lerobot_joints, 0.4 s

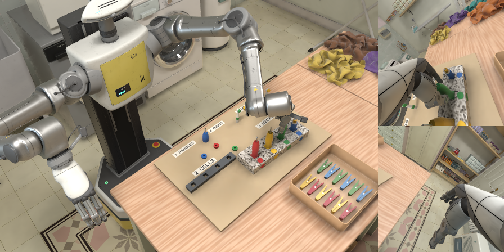R joints 47 96 -19 101 -95 82 -148, 554 -454 249, 0 0 -100, 98 -17 0, 104, tips 9 -10 133, 25 112 135, 7 113 135, -11 113 131. L joints 107 39 -112 74 106 -101 156, 719 260 110, 0 0 -100, 34 -94 0, 19, tips 14 -26 134, 16 -76 135, 7 -47 80, -11 -44 71. Torso joints 620. Base. Camera 1128 -572 1076, -51 45 -73, 70 71 -6
{"right_j1.pos": 47.0, "right_j2.pos": 95.7, "right_j3.pos": -19.3, "right_j4.pos": 100.6, "right_j5.pos": -95.2, "right_j6.pos": 81.6, "right_j7.pos": -148.4, "right_grip.pos": 100, "right_thumb_x.pos": 8.8, "right_thumb_y.pos": -10.0, "right_thumb_z.pos": 133.1, "right_index_x.pos": 24.9, "right_index_y.pos": 112.2, "right_index_z.pos": 134.9, "right_middle_x.pos": 6.5, "right_middle_y.pos": 112.7, "right_middle_z.pos": 135.3, "right_ring_x.pos": -11.4, "right_ring_y.pos": 113.1, "right_ring_z.pos": 131.3, "left_j1.pos": 107.0, "left_j2.pos": 38.9, "left_j3.pos": -111.8, "left_j4.pos": 74.1, "left_j5.pos": 106.5, "left_j6.pos": -101.2, "left_j7.pos": 156.0, "left_grip.pos": 19, "left_thumb_x.pos": 14.5, "left_thumb_y.pos": -25.8, "left_thumb_z.pos": 134.0, "left_index_x.pos": 15.9, "left_index_y.pos": -75.7, "left_index_z.pos": 135.0, "left_middle_x.pos": 6.8, "left_middle_y.pos": -46.7, "left_middle_z.pos": 79.9, "left_ring_x.pos": -11.0, "left_ring_y.pos": -43.7, "left_ring_z.pos": 71.2, "t1.pos": 620.1, "forward.pos": 0.0, "left.pos": 0.0, "turn_left.pos": 0.0}

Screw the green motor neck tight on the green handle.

{"right_j1.pos": 47.2, "right_j2.pos": 95.8, "right_j3.pos": -19.3, "right_j4.pos": 100.7, "right_j5.pos": -95.0, "right_j6.pos": 81.7, "right_j7.pos": -148.3, "right_grip.pos": 100, "right_thumb_x.pos": 8.8, "right_thumb_y.pos": -9.9, "right_thumb_z.pos": 133.1, "right_index_x.pos": 24.9, "right_index_y.pos": 112.2, "right_index_z.pos": 134.9, "right_middle_x.pos": 6.5, "right_middle_y.pos": 112.7, "right_middle_z.pos": 135.4, "right_ring_x.pos": -11.4, "right_ring_y.pos": 113.0, "right_ring_z.pos": 131.4, "left_j1.pos": 106.0, "left_j2.pos": 28.1, "left_j3.pos": -120.7, "left_j4.pos": 46.8, "left_j5.pos": 130.2, "left_j6.pos": -110.1, "left_j7.pos": 170.8, "left_grip.pos": 18, "left_thumb_x.pos": 14.1, "left_thumb_y.pos": -25.0, "left_thumb_z.pos": 134.0, "left_index_x.pos": 15.7, "left_index_y.pos": -75.2, "left_index_z.pos": 134.9, "left_middle_x.pos": 6.7, "left_middle_y.pos": -46.9, "left_middle_z.pos": 80.2, "left_ring_x.pos": -11.0, "left_ring_y.pos": -43.9, "left_ring_z.pos": 71.0, "t1.pos": 618.9, "forward.pos": 0.0, "left.pos": 0.0, "turn_left.pos": 0.0}
